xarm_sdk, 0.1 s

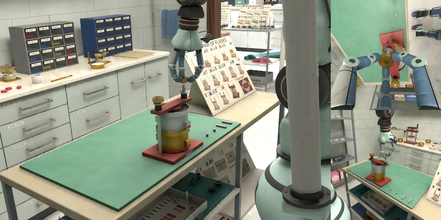R 371 -57 234, 13 2 -99, -73 68 -8, 28, tips 0 -22 146, 19 11 146, -19 11 146. Base. Camera -246 839 499, 58 -75 -32, -80 -60 -4
arm.set_servo_cartesian([371.0, -57.4, 234.0, -175.3, 5.8, -132.2])
arm.set_gripper_position(168)
arm.move_thumb(0.0, -21.5, 145.7)
arm.move_index(19.2, 11.2, 145.6)
arm.move_middle(-19.4, 11.3, 145.6)
base.move(0.0, 0.0, 0.0)

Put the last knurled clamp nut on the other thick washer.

arm.set_servo_cartesian([371.0, -57.3, 233.5, -175.3, 5.8, -129.5])
arm.set_gripper_position(80)
arm.move_thumb(0.0, -13.2, 142.5)
arm.move_index(7.9, 4.7, 140.5)
arm.move_middle(-8.3, 4.7, 140.6)
